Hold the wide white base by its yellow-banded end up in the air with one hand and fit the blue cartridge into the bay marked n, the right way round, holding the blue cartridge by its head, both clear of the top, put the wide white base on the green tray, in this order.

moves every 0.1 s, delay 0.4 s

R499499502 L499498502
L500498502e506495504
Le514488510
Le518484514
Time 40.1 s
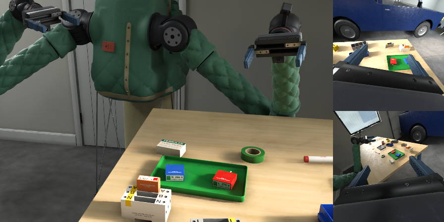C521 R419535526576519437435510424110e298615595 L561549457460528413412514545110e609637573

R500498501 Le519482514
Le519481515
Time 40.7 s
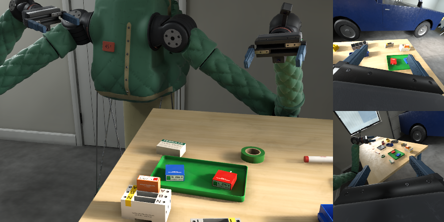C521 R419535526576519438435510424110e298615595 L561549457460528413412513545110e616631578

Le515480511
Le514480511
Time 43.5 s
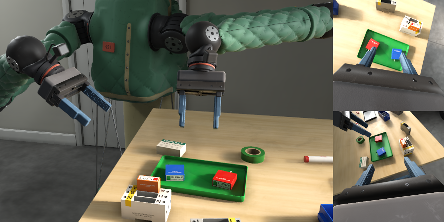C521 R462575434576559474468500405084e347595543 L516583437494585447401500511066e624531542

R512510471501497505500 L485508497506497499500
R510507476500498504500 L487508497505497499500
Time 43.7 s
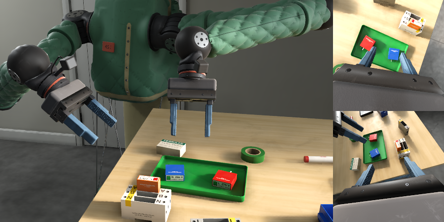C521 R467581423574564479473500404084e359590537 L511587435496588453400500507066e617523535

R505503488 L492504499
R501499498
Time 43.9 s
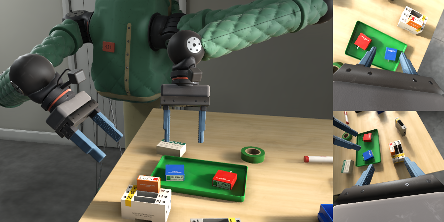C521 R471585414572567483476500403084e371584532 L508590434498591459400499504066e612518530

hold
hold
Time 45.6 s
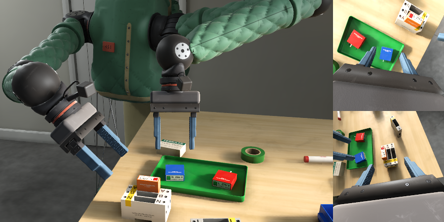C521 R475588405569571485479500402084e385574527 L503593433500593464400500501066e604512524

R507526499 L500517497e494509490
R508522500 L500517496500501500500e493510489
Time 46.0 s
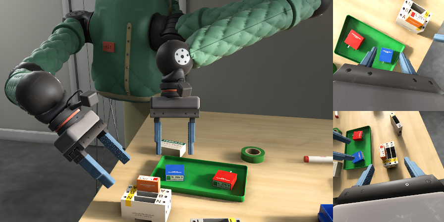C521 R476593405569571485479500402084e387577528 L503597432500593464400500501062e603512523

R507510500 L499509498
R508509501 L500507498
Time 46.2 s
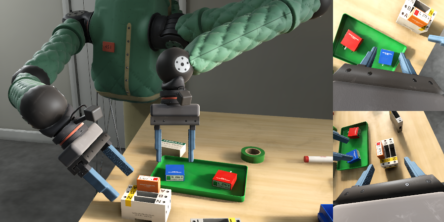C521 R478600404569571485479500402084e389579528 L503601430500593464400500501062e603514522

R507508501 L500506498
R505505501 L500505499
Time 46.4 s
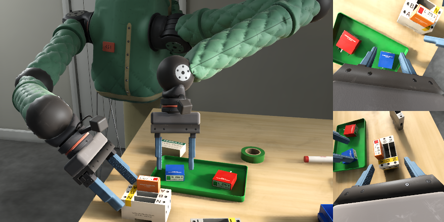C521 R480605404569571485479500402084e391581528 L504606429500593464400500502062e602515520

R502502501 L500502500
R500499502
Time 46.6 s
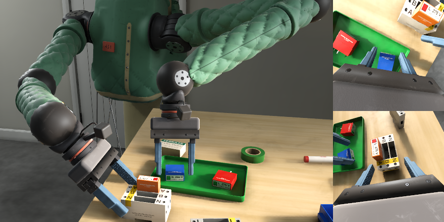C521 R482608403569571485479500402084e393582528 L503608429500593464400500502062e601515519

hold
L499498502
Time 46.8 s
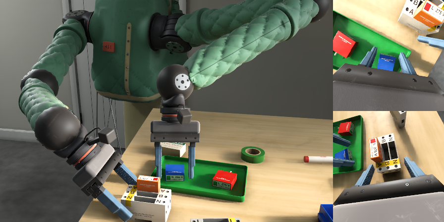C521 R484610403569571485479500402084e395582528 L504610428500593464400500502062e600516519

hold
hold
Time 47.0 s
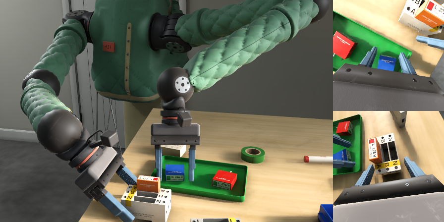C521 R484611403569571485479500402084e396582528 L504611427500593464400500502062e600516518

R499498502500500500460 L500498501500500500460
R499497502500500500460 L500498501500500500460
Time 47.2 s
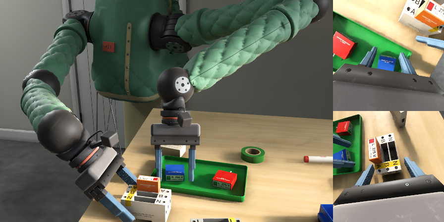C521 R484611403569571485479500402084e396582528 L504611428500593464400500502062e600516518

R500497502500500500460 L499498502500500500460
L499498502500500500490
R499498503500500500460 L500498501500500500490
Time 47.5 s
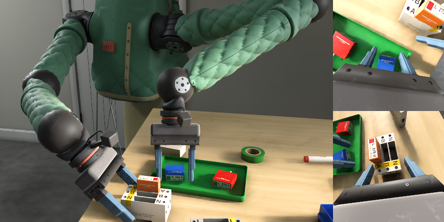C521 R484611403569571485479500402084e396582528 L504611428500593464400500502062e600516518

R499497503500500500490 L500498501500500500490
R499497502500500500490 L499497502
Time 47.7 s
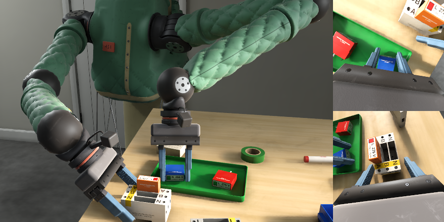C521 R484611403569571485479500402084e396582528 L504611427499593464400500502044e600516518

R499497502500500500490 L499489502
L500479502
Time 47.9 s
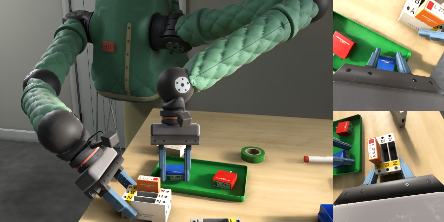C521 R484611403569571485479500402053e397582528 L503611428499593464400500502043e600516518

L500470504499502500500
L500465508498505500500
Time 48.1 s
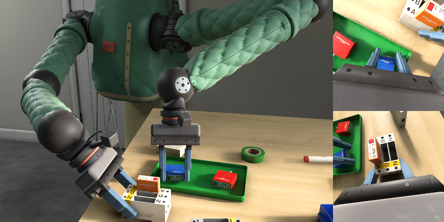C521 R484611403569571485479500402054e396582528 L504611427499593465400500502043e600516518

R500491503 L499467516497512501500e515506513
R500483503 L499474524495518501500e523517518
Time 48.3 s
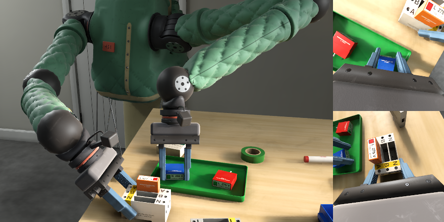C521 R484611403569571486479500402054e396582528 L503610428499593464400500502043e600515519

R500475503499500500500 L500480529493522501500e528524522
R499470504498499500500 L499485532493525501500e529528524
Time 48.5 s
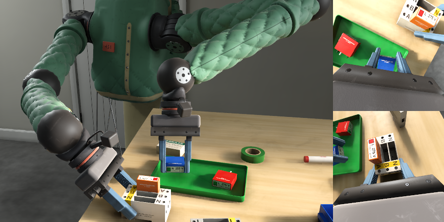C521 R484611403569571486479500402054e396582528 L504604428499593464400500503043e602514520

R499468508496498500500 L498487533493526501500e527532524
R500469513495497500500 L497487534493525501500
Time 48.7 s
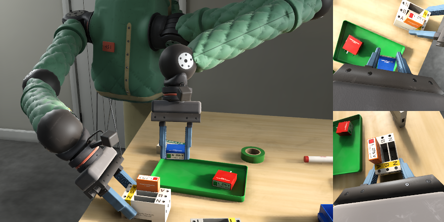C521 R484610403569571486479500402054e396581528 L503597431495592462401500512043e606515525

R501471519492495501500 L497486535493526501500
R503475525489493502500 L498487534493526501500
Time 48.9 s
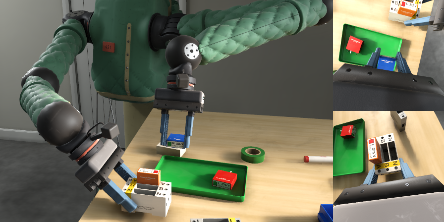C521 R485605403569571485479500402054e395580528 L503592437488590458404500528043e613520531

R504481531486492503500e480514505 L499487534493525502500
R505485537484491504500e477518507 L499487535493526502500
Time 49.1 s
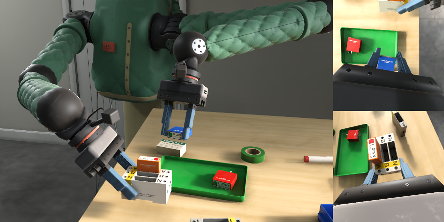C521 R485599405569571484481497402054e393578528 L503590444479588457412502547043e620528537

R505487539483490504500 L499487535493526501500
R505487540482489504500 L499487536493526501500
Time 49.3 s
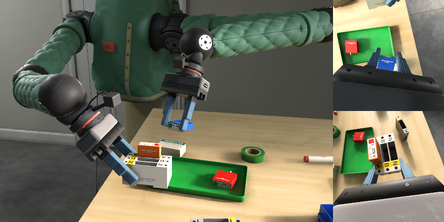C521 R485593408568571483484491402054e387578528 L503587452470585457423505563043e626536543

R505488540483489504500 L499486537493526501500
R506487540483489504500 L499487537493526501500
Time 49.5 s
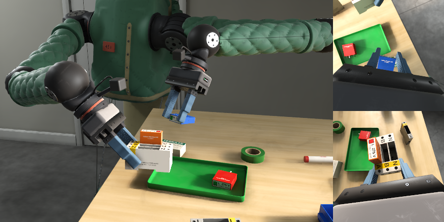C521 R486589415568570479490480403054e380581529 L502584459460582459437508577043e630546550

R506487540483489505500 L499487537493527501500e503524514
R506487539483489505500 L500487537493527501500e502519512
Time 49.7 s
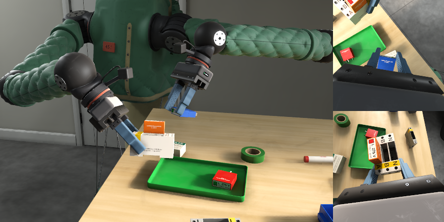C521 R487586423567570474498467406054e373585531 L502582467452580463453512587043e633556555

R505487539483489504500 L500487537493526501500
R506487539483490504500 L500487536494526501500
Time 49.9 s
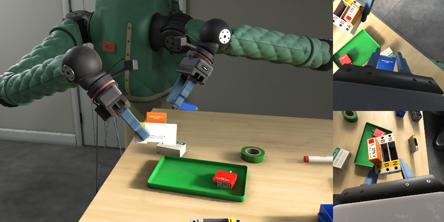C521 R488584432567568470507455411054e367587533 L502579475445577469470517594043e635565560

R505486539482490504500e488504506 L500487537494526501500
R506486539482489504500 L501487538493526501500
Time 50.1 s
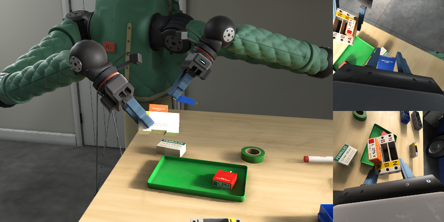C521 R490581440567567467516444419054e361587535 L502576483438575476490523597043e635571564

R506487539483489504500 L502487538493526501500
R506487540483490504500 L502487537493526500500
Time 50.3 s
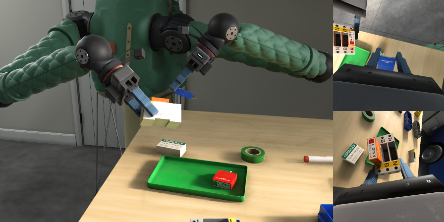C521 R491579449567564463524434429054e357588537 L502574491434573484509529595043e636576566

R506486540483490504500 L502487538493527500500
R506486540483490505500 L502487538493527501500
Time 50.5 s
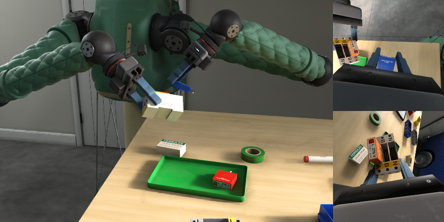C521 R492576457568561460532426441054e353588538 L502571499431572494527534590043e635580568

R506487538483490504500 L502487537493527501500e500494495
R506488535485491504500 L502488535494526500500e501488493
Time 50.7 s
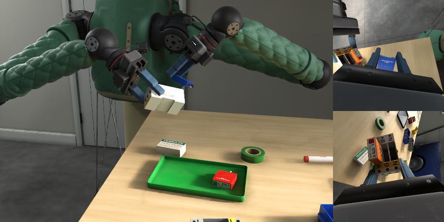C521 R494574466569558457538420454054e349588539 L503569507430572503544539581043e635583569

R504490530488492503500 L499489525495521500500e500482490
R503491524490493502500 L494491513496516500500
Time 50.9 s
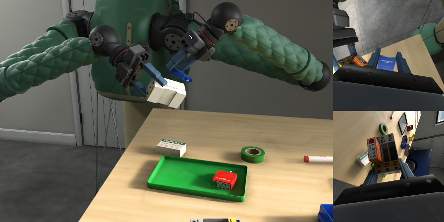C521 R495571474571554455544416468054e346587541 L503566515432572513559544568043e634584568

R502494514494496501500 L488493496498510500500
L484495483499505500500
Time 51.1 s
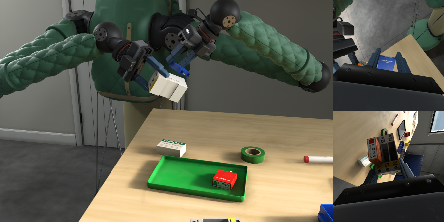C521 R496569482572551453549414483054e344586541 L504564523434572522570548552043e634584567

L487498478
L492499479
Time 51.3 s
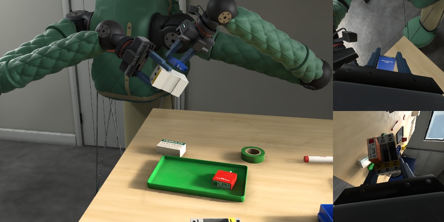C521 R497567489574548453552415494054e342585542 L504562529438573529578550537043e634581565

L498499486
L501499491
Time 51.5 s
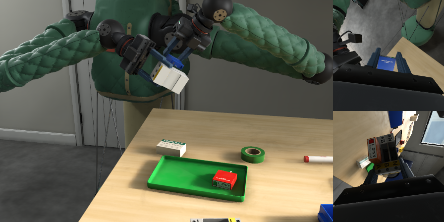C521 R498565492575547453553415501054e341584542 L501560528441574533581551530043e634573562

L501499496
R499498502
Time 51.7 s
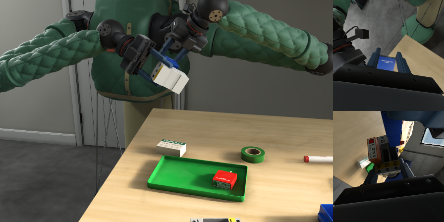C521 R498566492575547453553415501054e341584542 L498560523442574534581551528043e634565558

hold
hold
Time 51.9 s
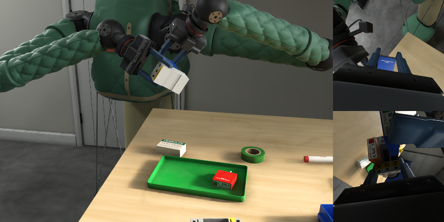C521 R498566492575547453553415501054e341584542 L498561519442574534581551528043e634562557

hold
hold
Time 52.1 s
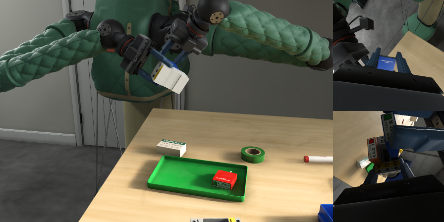C521 R498566492575547453553415501054e341584542 L498561518442574534581551528043e634561557

hold
hold
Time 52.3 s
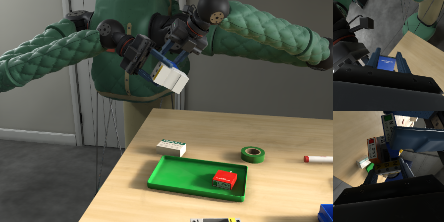C521 R498566492575547453553415501054e341584542 L498561517442574534581551528043e633561557

R500498501
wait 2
R500498502
hold
L499499500498500500500
L498500498493501499500
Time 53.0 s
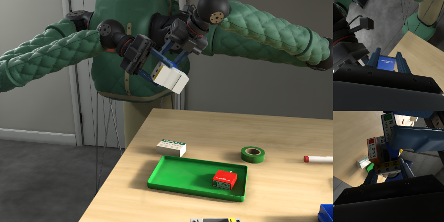C521 R498566492575547453553415501054e341584542 L498561517442574534581551529043e634561557

L497501497491501498500
L498501498493500498500
L500501499495500498500
L501502499
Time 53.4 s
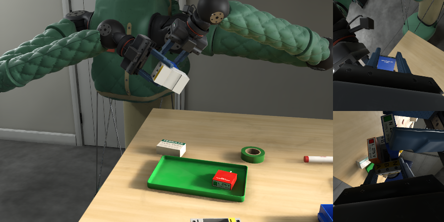C521 R498566492575547453553415501054e342584542 L498561517442574533581551528043e634561557

L501502500500500500500
L501500500503500501500
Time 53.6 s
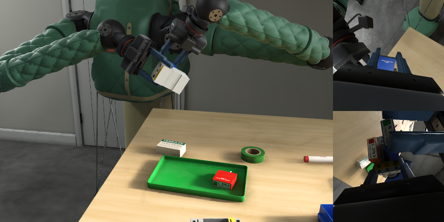C521 R498566492575547453553415501054e342584542 L498561516443577528582552524043e633560556

L501498500505500501500
L501497499507499501500
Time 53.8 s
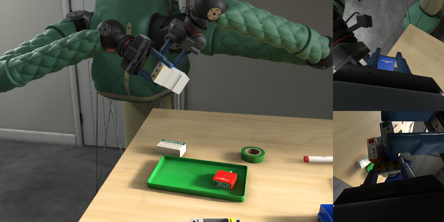C521 R498566492575547453553415500054e342584542 L498562516444579526583552522043e633560556

L500496498506499502500
R499497502 L499496498
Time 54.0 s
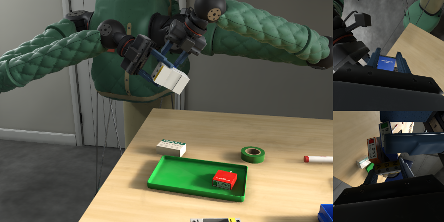C521 R498566492575547453553415500054e342584542 L498563516444579526583552521043e633561557

L499497499501500500500
hold
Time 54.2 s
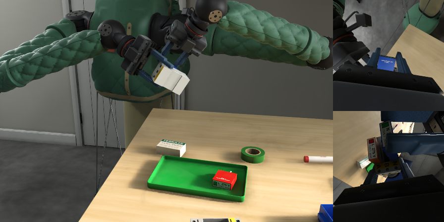C521 R498566492575547453553415500054e342584542 L498563515444577529583552523043e633560557

hold
L501499496500500500500
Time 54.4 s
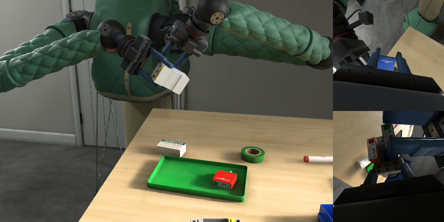C521 R498566492575547453553415501054e342584542 L498562514442575532581552526043e633560556

L502499490
L502499489501498500500
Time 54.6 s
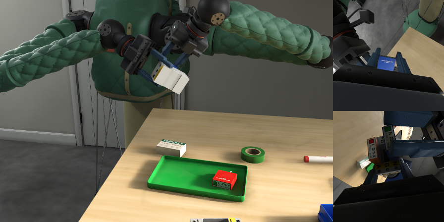C521 R498566492575547453553415501054e342584542 L498562514442575532581551527043e633559556

L500498491502495500500
L500498491504491500500
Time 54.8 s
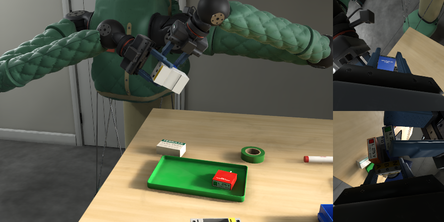C521 R498566492575547453553415501054e342584542 L498562514442575532582551527043e633559556

L500497491506488500500
L500498490507486500500
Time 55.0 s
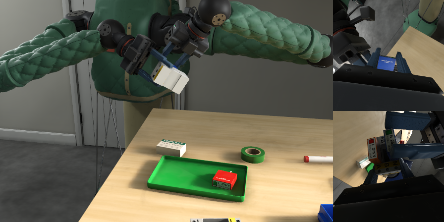C521 R498566492575547453553415500054e342584542 L499562512442574533581551527043e633558556

L500498488506486500500
L501498481503489500500
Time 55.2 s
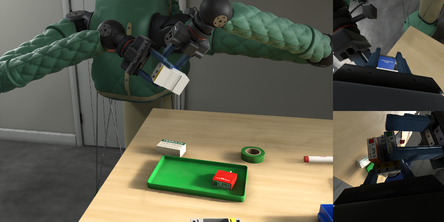C521 R498566491574547452553415500054e342584542 L499562510441574534581551530044e633558556

L501499476
L501498480
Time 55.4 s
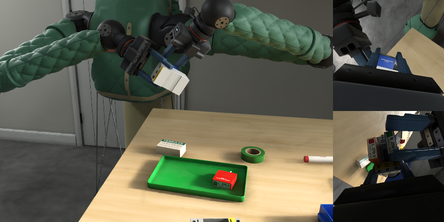C521 R498566491574547452553415499054e342584542 L499562509439572533578549539044e633560556

hold
hold
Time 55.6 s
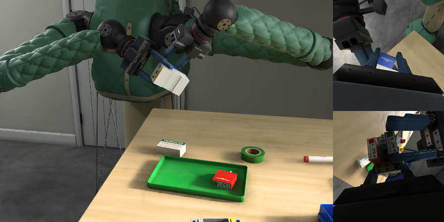C521 R498566490574547452554416499054e342584541 L499562508436570532575546548045e633561557

hold
L500497498496499501500
